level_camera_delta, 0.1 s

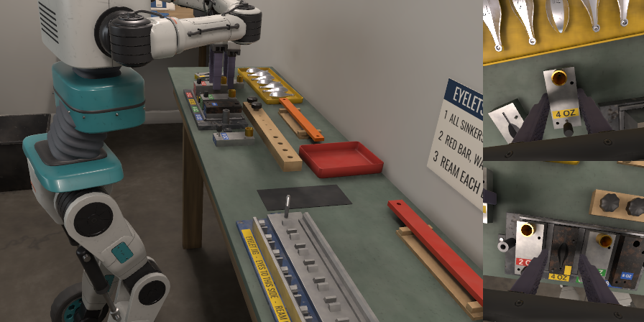R -58 485 1543, 0 100 0, 23 0 -97, 57. L -17 550 1755, 0 100 -1, 23 -1 -97, 50. Base. Camera 566, 3 44 90, 100 -6 0

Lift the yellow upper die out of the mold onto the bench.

R500500500 L500501500500500499490 B500500500
